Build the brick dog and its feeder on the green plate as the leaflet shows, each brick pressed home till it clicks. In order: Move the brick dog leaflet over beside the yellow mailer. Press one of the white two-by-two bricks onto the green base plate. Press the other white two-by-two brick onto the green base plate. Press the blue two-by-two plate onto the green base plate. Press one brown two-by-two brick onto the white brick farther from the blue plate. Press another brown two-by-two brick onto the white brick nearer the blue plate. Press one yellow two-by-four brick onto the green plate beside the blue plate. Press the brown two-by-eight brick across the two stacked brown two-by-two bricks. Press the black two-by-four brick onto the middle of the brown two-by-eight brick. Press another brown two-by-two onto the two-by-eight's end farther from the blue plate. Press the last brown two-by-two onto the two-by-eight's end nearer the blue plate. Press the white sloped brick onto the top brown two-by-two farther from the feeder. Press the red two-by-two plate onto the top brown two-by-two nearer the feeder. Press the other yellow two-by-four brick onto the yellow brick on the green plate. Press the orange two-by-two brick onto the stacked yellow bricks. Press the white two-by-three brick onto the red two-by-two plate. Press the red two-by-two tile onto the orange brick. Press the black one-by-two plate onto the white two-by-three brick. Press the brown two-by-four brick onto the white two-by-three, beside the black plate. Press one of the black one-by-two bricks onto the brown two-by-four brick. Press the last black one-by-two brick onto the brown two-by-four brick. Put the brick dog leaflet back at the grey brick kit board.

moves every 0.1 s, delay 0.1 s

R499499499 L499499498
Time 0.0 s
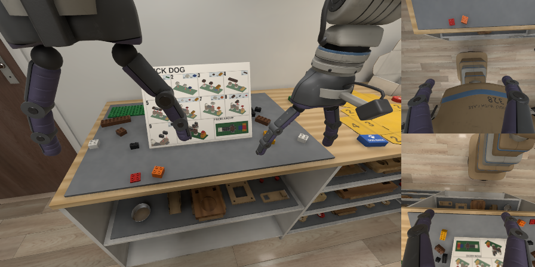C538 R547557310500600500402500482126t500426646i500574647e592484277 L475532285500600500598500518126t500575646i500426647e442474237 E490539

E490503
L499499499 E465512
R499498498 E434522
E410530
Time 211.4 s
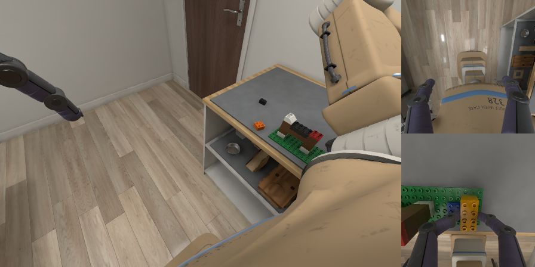C547 R610615321502600498563497422024t500481645i500522645e566518341 L450528270500600500578500562126t500575646i500426647e443470209 E462548

hold
hold
R499497499
hold
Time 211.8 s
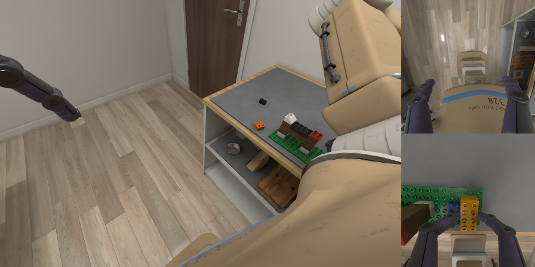C547 R609615321502600498563497422024t500481645i500522645e565518341 L449528270500600500578500562126t500575646i500426647e442470209 E462548

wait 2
Rt500517493i500474490
R500497499t500501500i500499500
Rt500498500i500502500
R500495498t500497500i500504500
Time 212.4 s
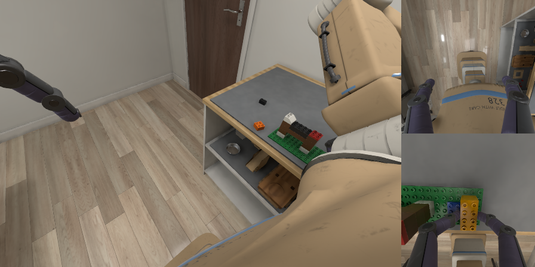C547 R609614321502600497563497422027t500479645i500523645e565518341 L449528270500600500578500562126t500575646i500426647e442470208 E462548

R500489498t500491499i500507500
R499480499t500489500i500509501
R497467501500494500500t500492501i500505501
R494455504500486500500t500497501e481474492
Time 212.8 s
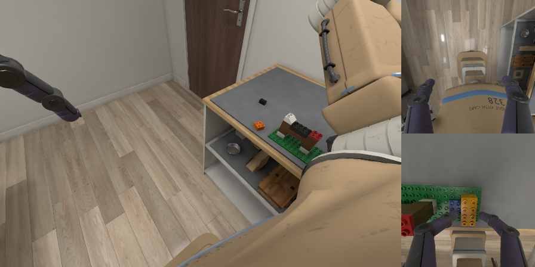C547 R609608321502600498563497423044t500469645i500530646e562514340 L449528270500600500578500562126t500575646i500426647e442470208 E462548

R487450511500481500500e472464486
R479451519500480501500e464464483
R469459528500479501500e458474484
R463470535500478501500e458478482
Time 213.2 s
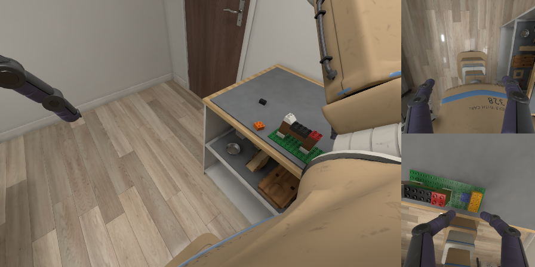C547 R604591326502600499579497439046t500468646i500531646e552502335 L449529270500600500578500562126t500575646i500426647e442470209 E462548

R460482539500479501500e463485483
R457489541501478501500
R457496540501479501500
R457503540500479501500e480502495
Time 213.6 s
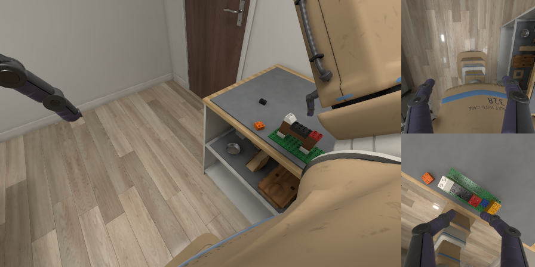C547 R587582343502600499595498468046t500468646i500531646e535496328 L450528270500600500578500562126t500575646i500426647e443470209 E462548

R458511540500479501500e486503497
R459519539501479501500e489511503
R465531532501479502500
R471541527501478502500i500501500
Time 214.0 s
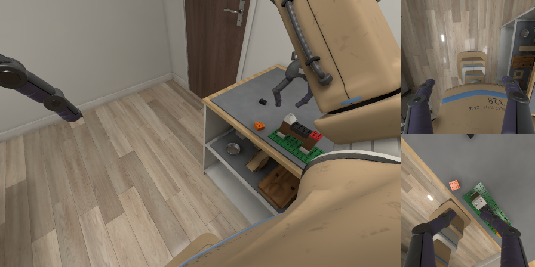C547 R569587360502600499600498499046t500468646i500531646e527499327 L450529270500600500578500562126t500575646i500426647e443470209 E462548

R482545517501481501500
R489544509501484501500
R496532503501489501500
R499521499501493501500
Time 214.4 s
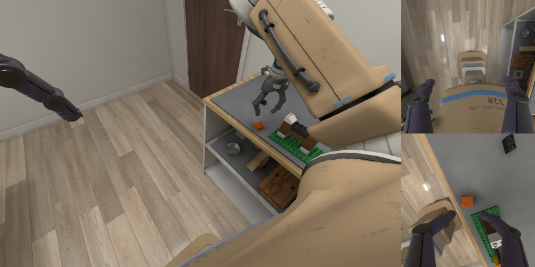C548 R560605369501600499596500527047t500468646i500532646e525512333 L450528270500600500578500562126t500575646i500426647e443470208 E462548

R500509498
R501502498
R501499499501500500500
hold
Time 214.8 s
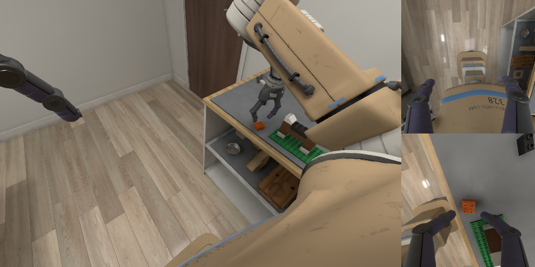C548 R559611369500600499594500533047t500468646i500532646e525517335 L450528270500600500578500562126t500575646i500426647e443470208 E462548

hold
R500502499
R500507500500501500500
R500514499
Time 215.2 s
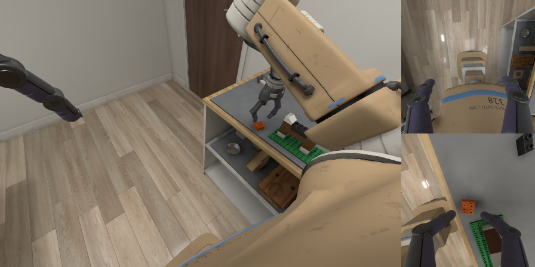C548 R560612369500600500594500533047t500468646i500532646e525517335 L450528270500600500578500562126t500575646i500426647e443470208 E462548

R500518499500501500500
R500515499
R499509498
R499503498
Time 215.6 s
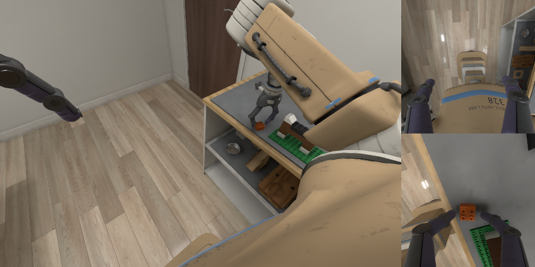C548 R560619370500600499595500532047t500468646i500532646e525522337 L450528270500600500578500562126t500575646i500426647e443470208 E462548

hold
R500498499
hold
Rt500505500i500496500
hold
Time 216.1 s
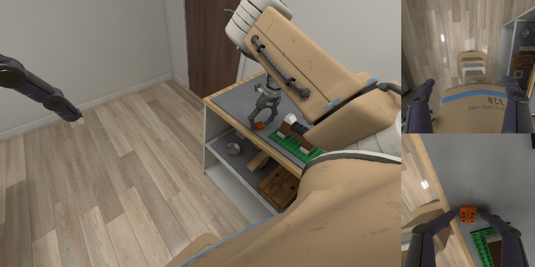C548 R560620370500600500595500532047t500468646i500532646e525523337 L450528270500600500578500562126t500575646i500426647e443470208 E462548

R500498498t500505500i500496500
Rt500505500i500496500
Rt500505500i500496500
Rt500505500i500496500
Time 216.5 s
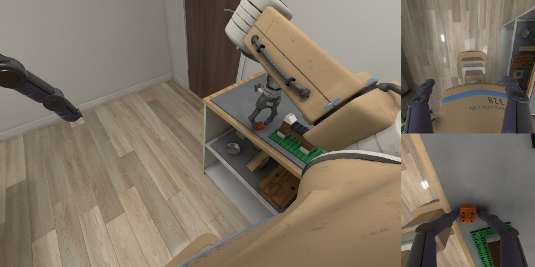C548 R560620369500600500595500532034t500476646i500526646e525523337 L450528270500600500578500562126t500575646i500426647e443470208 E462548

Rt500505500i500496500
Rt500505500i500496500
Rt500505498i500492498
Rt500518492i500473489
Rt500529485i500458477
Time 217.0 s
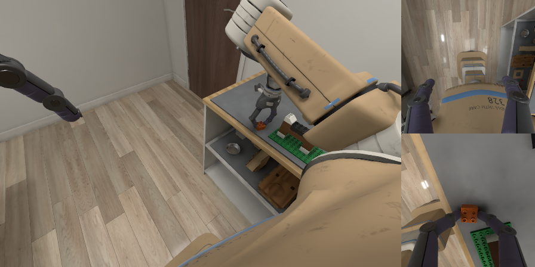C548 R560620369500600500595500532028t500479646i500524646e525523337 L450528270500600500578500562126t500575646i500426647e443470208 E462548

Rt500532482i500454472
R500497498t500532483i500454472
R500490498501502500500
R500480498501504500500e501485496
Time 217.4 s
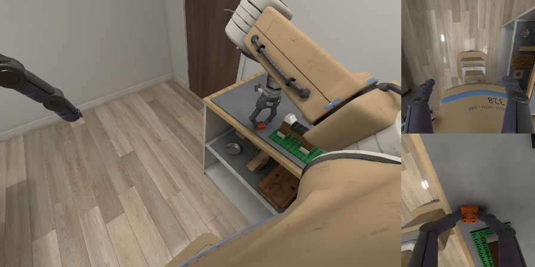C548 R560620369500600500595500532024t500481645i500523646e525523337 L450528270500600500578500562126t500575646i500426647e443470208 E462548

R500465498500509500500e502474493
R501453497500514500500e503467489
R504445494500517500500e504462485
R510443489500520500500
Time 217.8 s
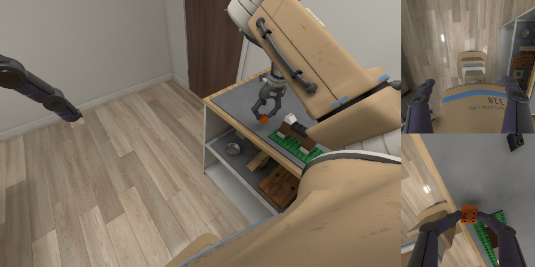C548 R560604369500600501599500516024t500482645i500523646e525508332 L450528270500600500578500562126t500575646i500426647e443470208 E462548

R523460476499521500500
R536482464499520500500
R544494457499521500500
R545498455499521499500
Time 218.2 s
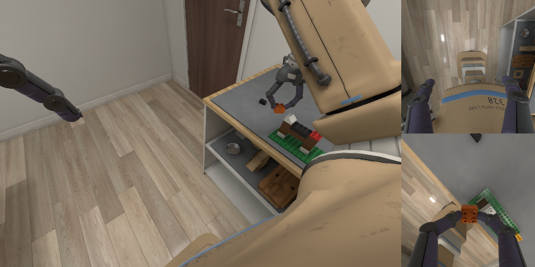C547 R569591360500600501599500490024t500482645i500523646e529500329 L450528270500600500578500562126t500575646i500426647e443470209 E462548

R545499454499520499500e525494505
R544499455500520499500e532495505
R545499454500521500500e537496505
R544500456499520500500e540498504
